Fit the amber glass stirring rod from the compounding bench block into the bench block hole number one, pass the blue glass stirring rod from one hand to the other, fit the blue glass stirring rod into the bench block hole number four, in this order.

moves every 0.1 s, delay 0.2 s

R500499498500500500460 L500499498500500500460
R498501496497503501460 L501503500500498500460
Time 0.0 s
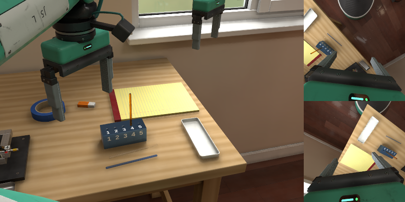C532 R540580461500600500442500419110e632540459 L469575367500600500443500418110e449533277

R494504492491508502460 L502509502500495500460
R491507489487512502475 L503513503500493500460
R490508489486513502500 L503514503500493500500
R490507488486513503500 L503514503500493500500
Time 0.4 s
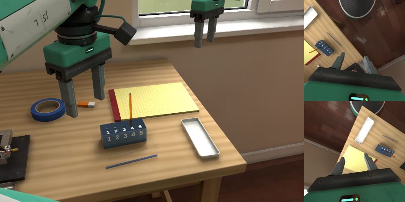C532 R538582459498599489434490425055e631541459 L469579368499600500448500415041e449534278

R490507488486513503500 L503513503500493500500
R490506488486513503500 L503513503501493500500
R490506489486513503500 L503513503501492500500
R489506489486513503500 L503514503500492500500
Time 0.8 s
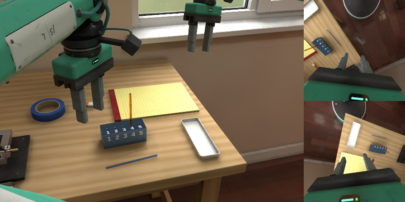C532 R533585454490595470422474443055e631545460 L471585370500600500457500410040e448537280

R489507489486513503500 L503513503500493500500
R490507489486513503500 L503513503500493500500
R490506490486513503500e501507501 L503513503500493500500
R489505490486513502500e500506501 L503514503500493500500
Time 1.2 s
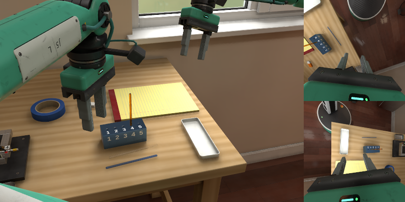C532 R529589450479586454415461465055e632549461 L472591372500600500467500405040e448539282

R489505490486513502500e501507501 L502514503501493500500
R489506490487513503500 L502513503501493500500
R489505490487513503500 L503513504500492500500
R489505490486513503500 L503513504500492500500
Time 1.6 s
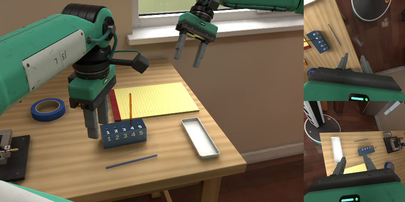C532 R524592447467575443412454491055e634552461 L472597374500600500477500403040e448541284

R489505491486512503500 L503514503500493500500
R489506491486513503500 L503514503500493500500
R489505491486513503500 L503513503500493500500
R489505492486513503500 L502513503500493500500e501504506
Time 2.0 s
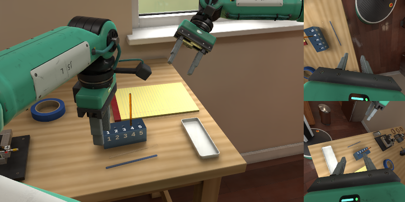C532 R519594443453561437414451517055e637556461 L474603376500600499488499401040e448544287

R489504492486513503500 L503513503500493500500
R489505492486513503500 L503513504501492500500
R489505492487513503500 L503513504501492500500
R489505492487513503500 L503513503500493500500
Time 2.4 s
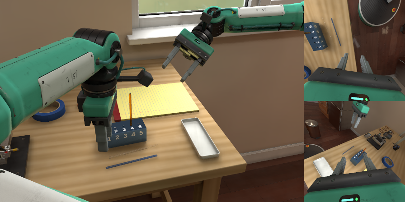C532 R514597441438545436422454542055e640561460 L475609378500600500499500400040e449546289

R489505493486513503500e500508500 L503514503500493500500
R489505494486513503500e500508500 L503514503500493500500
R489505494486513503500e500509500 L502514503500493500500
R490506493486513502500 L503513504500493500500
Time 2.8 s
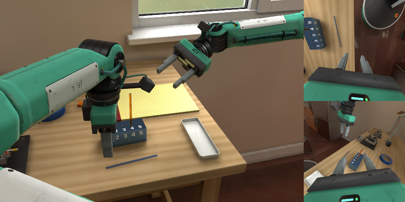C532 R509599438425530441434462565055e641564460 L476615380500600500510500400040e449548292

R490505494486513502500 L503513504501492500500
R490505494487513503500 L503513503501492500500
R489505494487513503500 L503513503500493500500
R489505494486513503500 L503513503500493500500
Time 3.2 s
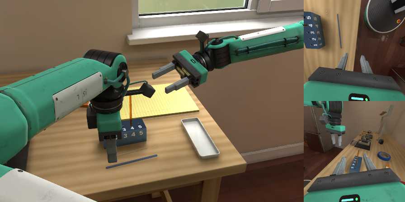C532 R504602436414516452449475582055e642569460 L477621382500600500521500402040e449552295

R490506494486513503500 L503514504500493500500
R491506495487512503500 L502513503500493500500
R492505495488511502500 L502511503500494500500
R493504496490510502500e498531494 L502509502500495500500
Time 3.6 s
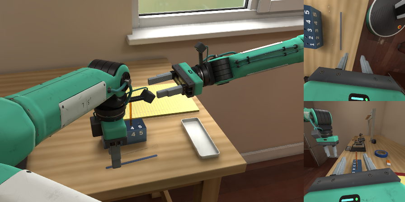C532 R500605435406504466466491594055e642580458 L478627384500600499531499405040e450555297

R496502497494506501500e499522495 L502505501501497500500
Re498510498
hold
L500499498
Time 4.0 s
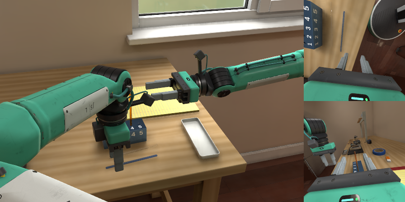C532 R498607434403500475475500597055e642589456 L478630385500600500536500407040e450556299

hold
hold
R501499497 L501499498
R501498497 L501499497
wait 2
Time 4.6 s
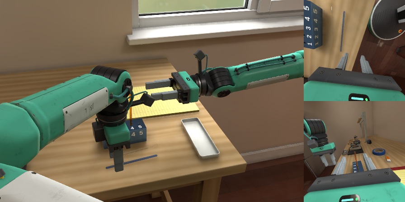C532 R498607434403500475475500597055e643589456 L478630385500600500535500406040e450556298

R500499498
R500499498500500500471
R490504496
R474512492
R461513489
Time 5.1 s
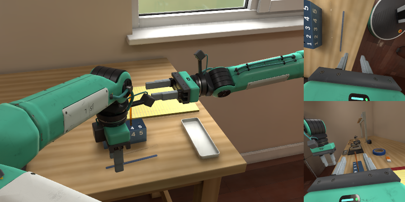C532 R498606434403500475475500597041e641590457 L478630385500600500535500406040e450556298

R456506488
R464500489
R478498492
R491498496
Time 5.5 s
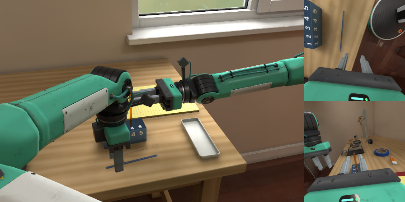C532 R481611430403500474474500597026e625600457 L478630385500600500535500406040e450556298

R497498498
hold
L500499499
R501499498500500501474
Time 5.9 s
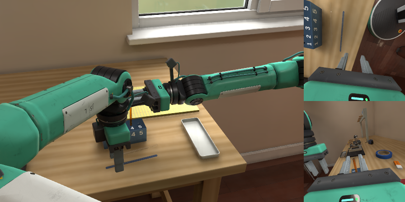C532 R477610429403500475475500597026e622601457 L479630385500600500535500406040e450556298

R501499498
R501499498500500500500
hold
hold
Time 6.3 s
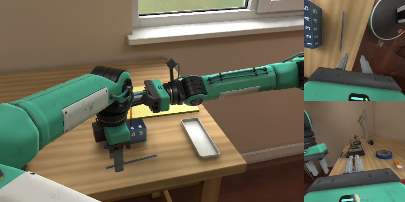C532 R477610429403499475475500597005e622602456 L478630385500600500535500406040e450556298

R500495498 L500499498
R500488499
R500479499
R500474499
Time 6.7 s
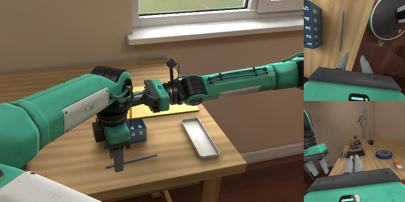C532 R477609428403500475475500597004e622600457 L478630385500600500535500406040e450556298

R500475498
R500480498
R492485496
R480489492
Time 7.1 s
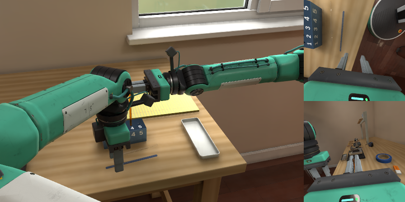C532 R477600429403500475475500597004e622595459 L478630385500600500535500406040e450556298

R471494489501500499500
R469498489
R473502489
R478507491
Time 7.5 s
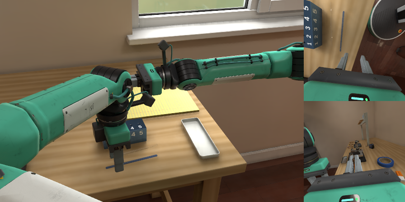C532 R468596426403500474474499597004e611595459 L478630385500600500535500406040e450556298

R486507494
hold
hold
R501499498
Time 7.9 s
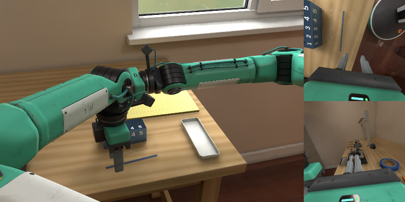C532 R460599423403501475475499597004e604599457 L478630385500600500535500406040e450556298

hold
hold
R500500499
R500502498499500501500
R500504498
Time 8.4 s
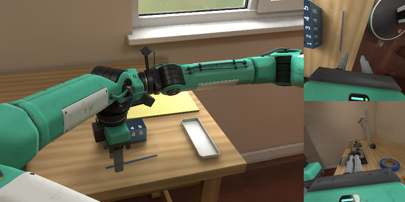C532 R460599423403501475475499597004e604599457 L478630384500600500535500406040e450556298

R500505498
R501504499
R501504498
R500502498
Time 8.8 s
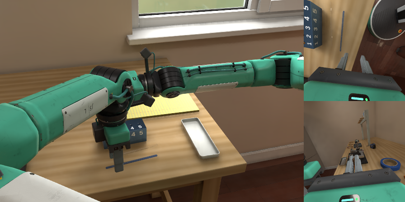C532 R460601423403500475475500597004e605601456 L478630385500600500535500406040e450556298

hold
hold
R500501499
R500509499
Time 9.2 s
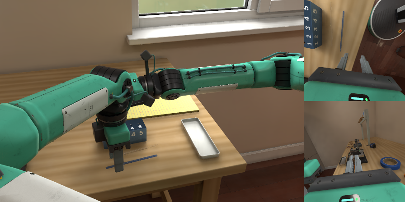C532 R460602423403500475475500597004e605602456 L478630385500600500535500406040e450556298

R501516498
R501517498
R501513498
R500509498
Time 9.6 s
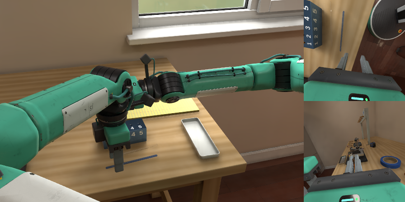C532 R460607423403500475475500597004e605605455 L478630385500600500535500406040e450556298

R500504499
R500501499
hold
hold
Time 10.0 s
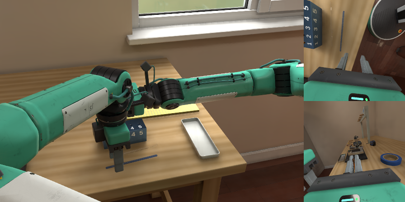C532 R460610423403500475475500597004e605606454 L478630385500600500535500406040e450556298

R501500498500500500526
hold
hold
hold
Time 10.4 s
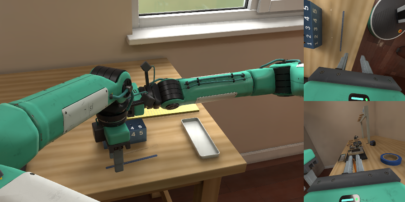C532 R460611423403500475475500597031e605607454 L478630385500600500535500406040e450556298

R510498501
R528499506
R542497509 L501500502
R547492507 L502503507
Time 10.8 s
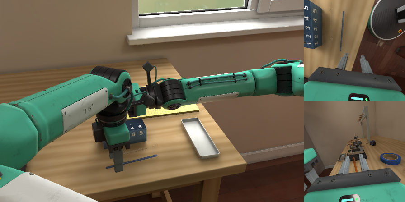C532 R465611424403500475475500597030e610606455 L478630384501600500535500406040e450556298

R546486503 L503505511500500501500
R544480498 L502506512
R544476495 L501505512
R545474494 L501505512
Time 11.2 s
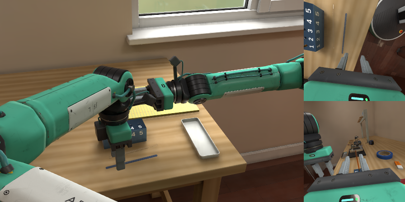C532 R484606427403500475475500597030e629601456 L479632389500600500535500406040e452557302

R545473494 L502505512
R545473494 L502506512
R545474494 L501506511
R545474494e543462490 L502506511
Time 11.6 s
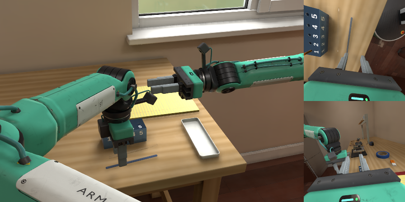C532 R503595425403500475475500597030e648591454 L480634395500600500535500406040e454560308

R545474494 L501505511500499501500
R544474494 L502505512
R535480494 L501504509
R518488495
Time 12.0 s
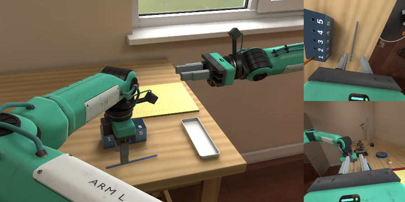C532 R522585424403500475475500597030e667571449 L480637400499600499536500407040e457562313

L499500500
hold
L501499499
hold
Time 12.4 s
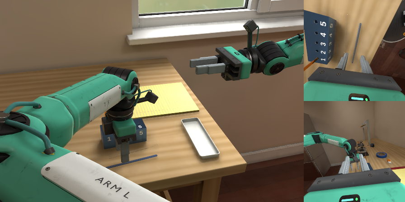C532 R526582423403500475475500597030e670561447 L480638401499600499536500407040e458562314

hold
hold
hold
R501500497
hold
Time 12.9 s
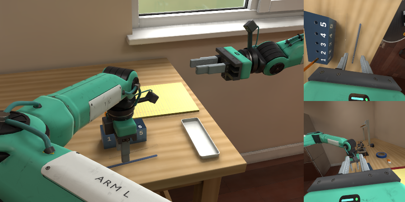C532 R527582423403499475475500597030e670561447 L480638401499600500536500407040e457562314

hold
hold
L500509499501500500486
L500518499501501499500
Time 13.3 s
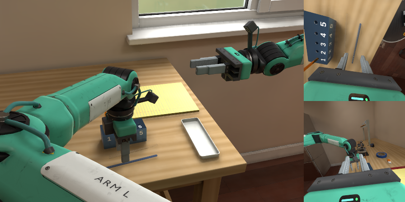C532 R527582423403499475475500597030e670561447 L480638401499600500536500407040e457562314

L500519498
L500513498
L500509498
L500505499
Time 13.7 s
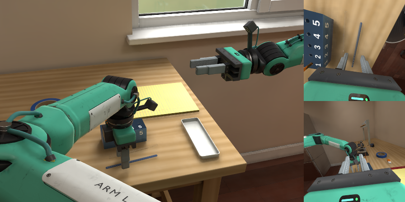C532 R526582423403499475475500597030e670561447 L480645401500600500535500406037e457566314

hold
hold
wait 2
L501500499500500500474
hold
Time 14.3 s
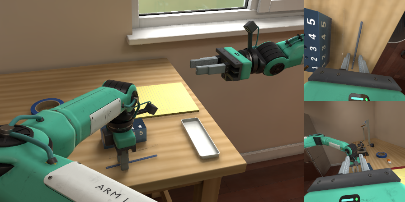C532 R527582423403499475475500597030e670561447 L480646401500600500535500406026e458567314

hold
hold
L500496498
L500491498
